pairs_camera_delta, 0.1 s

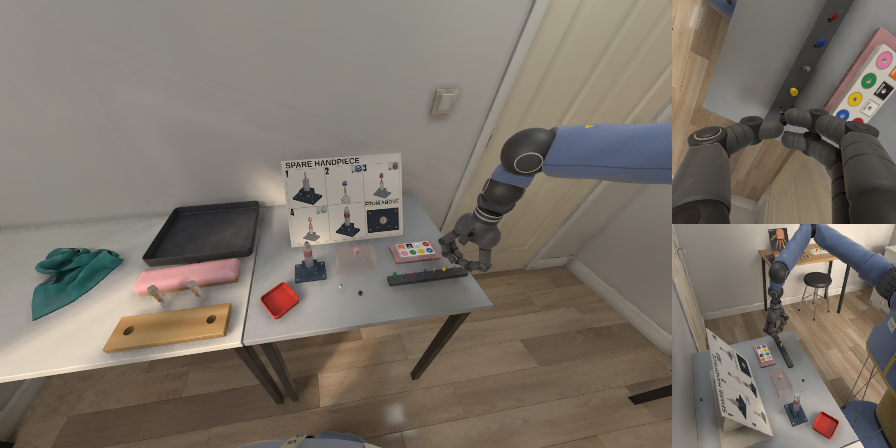R 375 116 689, -3 74 67, -55 -57 61, 0, tips 0 -12 158, 15 10 160, -15 8 159. Base. Camera 598, -1 -75 -66

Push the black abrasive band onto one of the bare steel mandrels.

position x=-1 y=+5 z=+2 rotation rx=+1.5 ry=-1.4 rz=+1.6 thumb thumb_x=+0 thumb_y=+1 thumb_z=+0 index index_x=+0 index_y=-2 index_z=-1 middle middle_x=+0 middle_y=+0 middle_z=+0 | base forward=+0 left=+0 turn_left=+0.0
